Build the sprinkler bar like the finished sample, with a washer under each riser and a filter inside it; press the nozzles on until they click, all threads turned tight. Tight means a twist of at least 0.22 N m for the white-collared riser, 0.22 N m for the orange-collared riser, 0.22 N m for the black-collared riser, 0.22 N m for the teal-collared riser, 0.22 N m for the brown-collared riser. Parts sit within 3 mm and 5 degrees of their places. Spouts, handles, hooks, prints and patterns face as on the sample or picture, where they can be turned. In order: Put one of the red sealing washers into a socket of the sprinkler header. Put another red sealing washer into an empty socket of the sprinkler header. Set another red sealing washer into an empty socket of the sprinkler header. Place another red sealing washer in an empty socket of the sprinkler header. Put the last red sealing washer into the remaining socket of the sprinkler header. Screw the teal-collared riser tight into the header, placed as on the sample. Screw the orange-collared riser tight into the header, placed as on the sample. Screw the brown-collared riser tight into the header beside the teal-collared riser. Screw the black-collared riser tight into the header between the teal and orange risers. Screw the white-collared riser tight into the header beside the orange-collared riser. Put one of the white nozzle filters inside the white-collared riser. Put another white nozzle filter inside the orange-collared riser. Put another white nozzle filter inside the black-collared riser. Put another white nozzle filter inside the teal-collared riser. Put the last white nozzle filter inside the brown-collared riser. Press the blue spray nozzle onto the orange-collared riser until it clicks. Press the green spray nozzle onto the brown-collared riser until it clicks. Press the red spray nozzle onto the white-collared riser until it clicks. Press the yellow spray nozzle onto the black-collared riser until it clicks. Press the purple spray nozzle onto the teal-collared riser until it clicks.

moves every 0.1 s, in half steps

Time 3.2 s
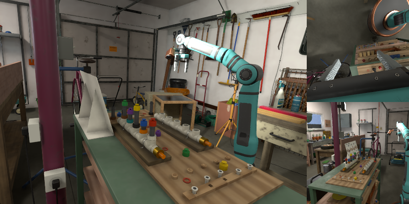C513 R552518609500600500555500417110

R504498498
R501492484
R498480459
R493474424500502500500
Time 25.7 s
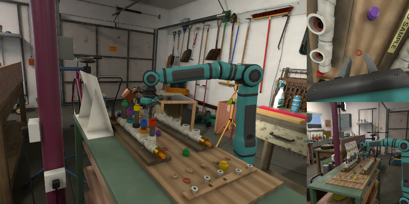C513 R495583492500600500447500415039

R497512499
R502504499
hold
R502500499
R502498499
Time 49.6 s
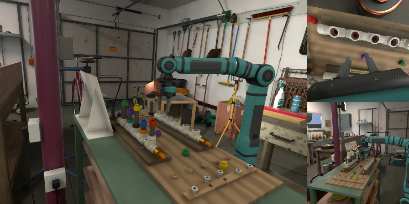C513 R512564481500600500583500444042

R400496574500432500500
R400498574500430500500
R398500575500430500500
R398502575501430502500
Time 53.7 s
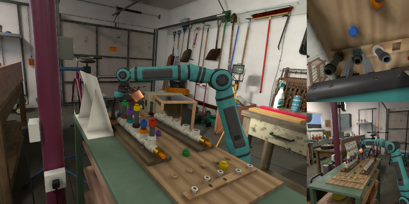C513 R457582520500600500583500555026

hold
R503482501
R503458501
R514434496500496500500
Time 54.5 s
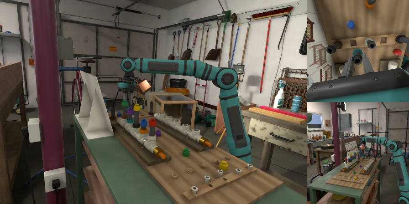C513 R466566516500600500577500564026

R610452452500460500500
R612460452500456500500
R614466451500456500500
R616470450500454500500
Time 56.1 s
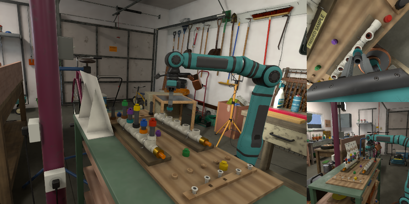C513 R525557491500600500513500599026

hold
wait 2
R503512501
R504526500
R504532500
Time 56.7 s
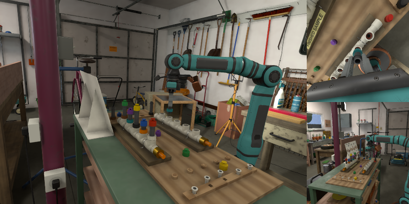C513 R525560491500600500513500599026

R504530498
R502524499
R502520499
R503516501
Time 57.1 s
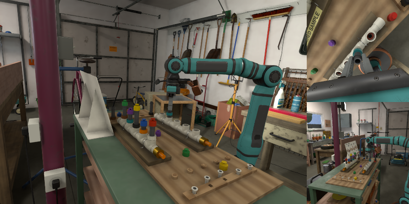C513 R525565491500600500514500599026

R503510501
hold
hold
R502500499500546500500
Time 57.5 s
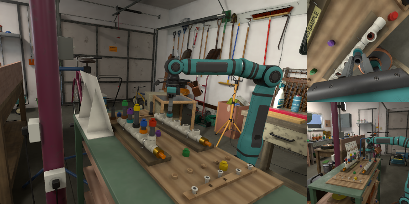C513 R525565491500600500515500599026

R502500499500590500500
R502500499500622500500
R502500499500630500500
R502500499500632500500
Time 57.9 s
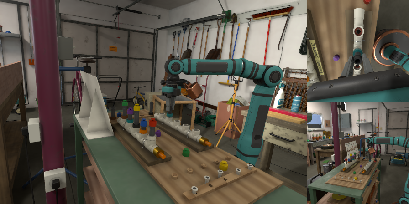C513 R525566490500600500577500564026

R502500499500632500500
R502500499500632500500
R503500501500632500500
R503500501500632500500
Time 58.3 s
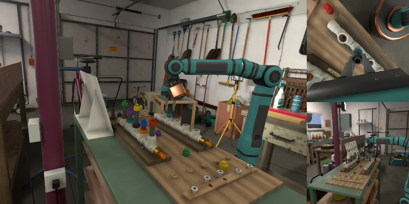C513 R524566490500600500599500488026

R503500501500632500500
R503500501500632500500
R503500501500632500500
R503500501500632500500
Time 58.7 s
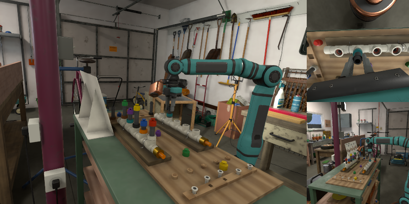C513 R524566491500600500559500419026

R504500500500632500500
R504500500500632500500
R504500500500632500500
R504500500500632500500
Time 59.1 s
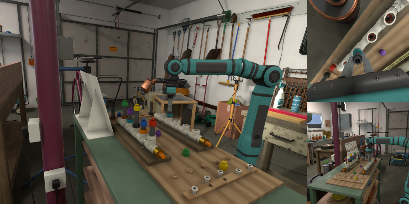C513 R524566491500600500491500400026

R504500500500632500500
R504500500498632501500
R504500500498632501500
R504500500500632500500
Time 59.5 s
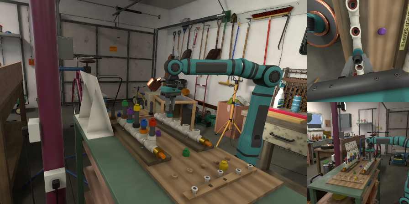C513 R524566491500600500415500447026

R505500497500632500500
R505500497500632500500
R504500498500630500500
R504500498500630500500
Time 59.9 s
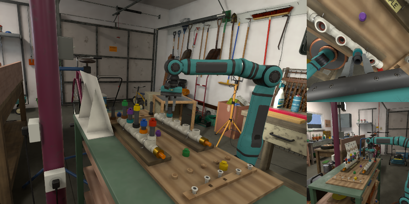C513 R525566491500600500403500525026

R504500498500632500500
R504500498500632500500
R504500498500624500500
R504500498500586500500
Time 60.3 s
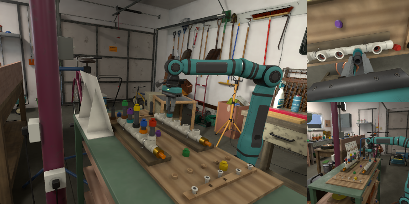C513 R525566491500600500449500586026

R502498499500544500500
hold
hold
hold
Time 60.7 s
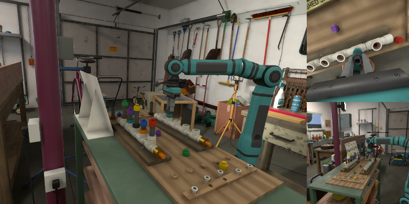C513 R525566491500600500459500591026

R502498499500454500510
R502498499500410500500
R502498499500378500500
R502498499501370502500
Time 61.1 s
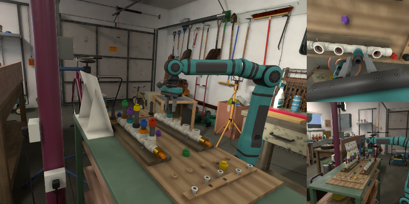C513 R525566491501600500418501558036

R502498499501370502500
R502498499501370502500
R502496499500370500500
R502496499500370500500
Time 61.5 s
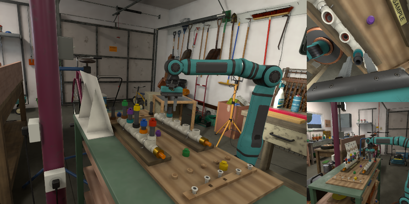C513 R525566491500600500402500480036

R503498501500370500500
R503498501498370501500
R503498501498370501500
R503498501498370501500
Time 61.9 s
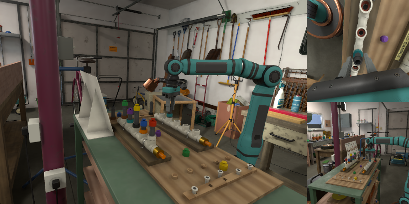C513 R525566491500600500448500415036

R503498501501370502500
R503498501501370502500
R502498499498370501500
R502498499498370501500
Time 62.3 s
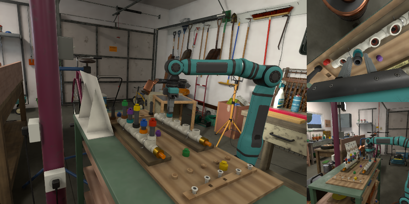C513 R525566491500600500526500403036

R503498501500370500500
R503496501500370500500
R503498501500370500500
R500498500499370498500
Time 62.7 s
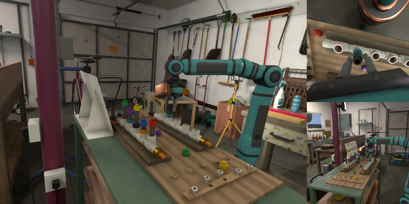C513 R525566491500600500583501444036

R503498501499370498500
R502498499500370500500
R503498501500370500500
R502498499500376500500
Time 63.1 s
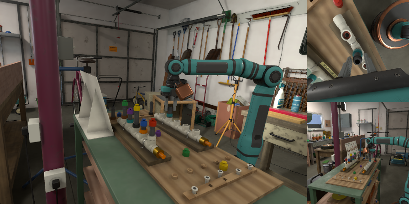C513 R525566491499600500597501522036

R503498501500414500500
hold
hold
hold
hold
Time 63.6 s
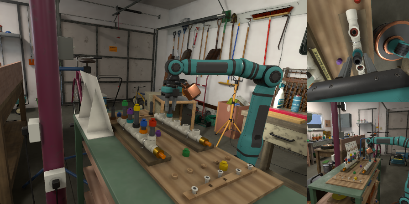C513 R525566491499600500582501557036

hold
R500498500500544500484
R500498500500590500500
R502498499500622500500
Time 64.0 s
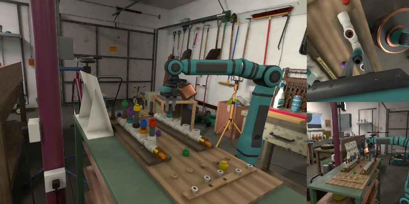C513 R524566491500600500596500527026

R503498501500630500500
R503498501500630500500
R503498501500630500492
R503498501500630500500
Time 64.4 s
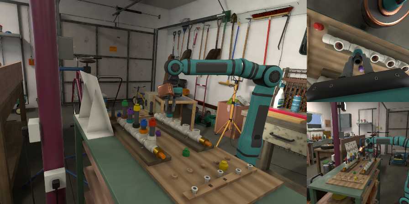C513 R524566491500600500586500448026

R503498501500630500500
R504498500500630500500
R504498500500630500500
R504498500500632500500
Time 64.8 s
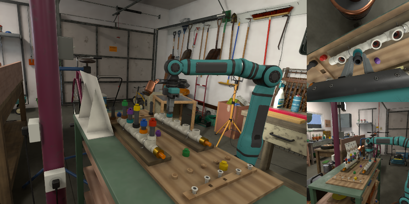C513 R524566491500600500521500402026

R504498500500632500500
R504498500500630500500
R504498498500630500500
R504498498500630500500
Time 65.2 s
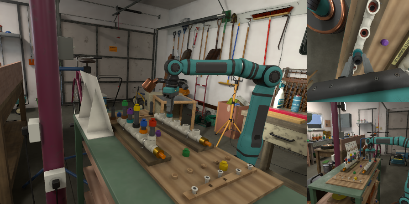C513 R524566491500600500443500418026

R504498498500630500500
R504498498500630500500
R504498498500630500500
R504498498500630500500
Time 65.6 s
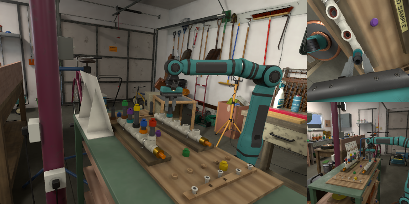C513 R524566491500600500401500486026

R504498498500630500500
R504498498500630500500
R502498499500630500500
R502498499500630500500
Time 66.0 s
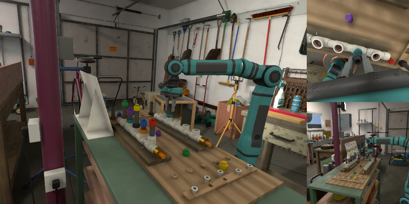C513 R524566491500600500422500562026

R502498499500622500500
R502498499500584500500
R502498499500542500500
hold
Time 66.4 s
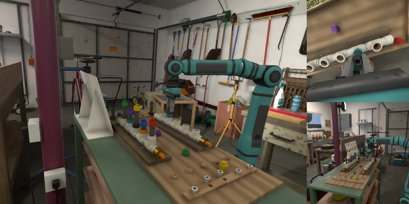C513 R525566491500600500459500591026

hold
hold
R502498499500454500510
R502498499500410500509
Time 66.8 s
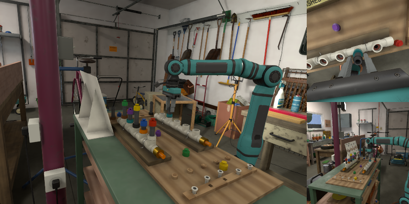C513 R524566491500600500453500588035

R502498499500378500500
R503496501500370500500
R503496501501370502500
R503498501501370502500
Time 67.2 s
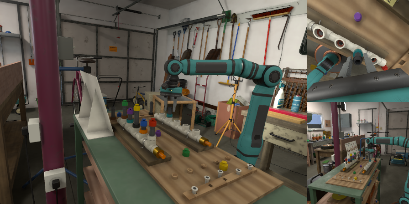C513 R524566491500600500402500520035

R502498499501370502500
R502498499500370500500
R502498499500370500500
R503498501500370500500
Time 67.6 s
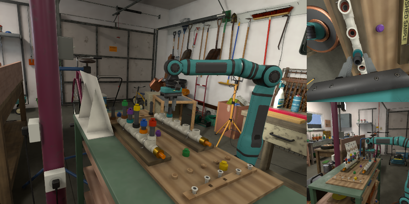C513 R524566491501600500413501451035

R503498501498370501500
R503498501498370501500
R503498501498370501500
R503496501498370501500
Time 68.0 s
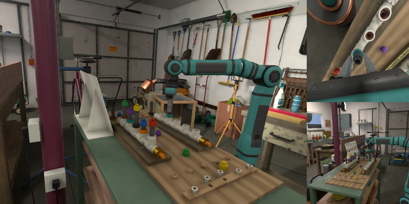C513 R524566491500600500486500401035

R503496501500370500500
R503498501500370500500
R502498499498370501500
R502498499498370501500
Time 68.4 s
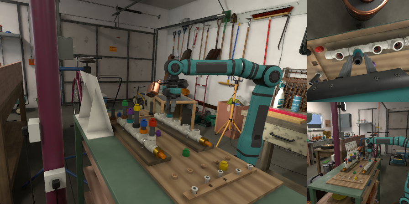C513 R524566491500600500562500422035

R503498501498370501500
R503498501500370500500
R503498501500370500500
R502498499500370500500
